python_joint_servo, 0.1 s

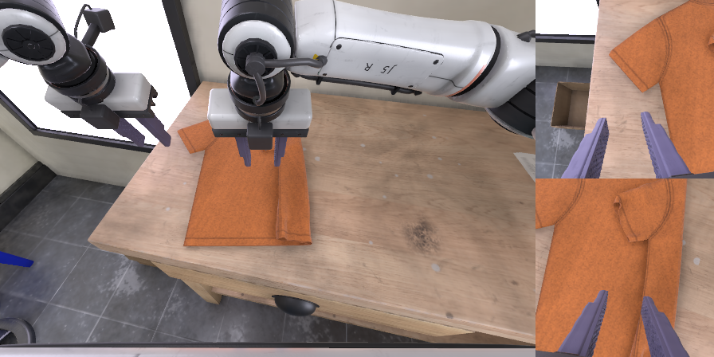R joints 93 12 -81 104 -103 99 89, 444 11 265, 31 0 -95, 0 -100 0, 45. L joints 94 56 -84 116 78 -87 -120, 497 240 266, 37 0 -93, 0 -100 0, 44. Torso joints 343. Base. Head 0 52. Camera 145 0 584, 62 0 -79, 0 -100 0
right.servo_j([1.617, 0.212, -1.411, 1.817, -1.804, 1.727, 1.562])
right.gripper.move(0.045)
left.servo_j([1.647, 0.985, -1.459, 2.029, 1.357, -1.516, -2.098])
left.gripper.move(0.044)
torso.move(0.343)
base.move(0.000, 0.000, 0.000)
head.move(0.001, 0.907)

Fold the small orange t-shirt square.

right.servo_j([1.655, 0.192, -1.433, 1.876, -1.735, 1.719, 1.654])
left.servo_j([1.638, 0.941, -1.466, 1.924, 1.333, -1.484, -2.156])
torso.move(0.339)
head.move(0.002, 0.906)
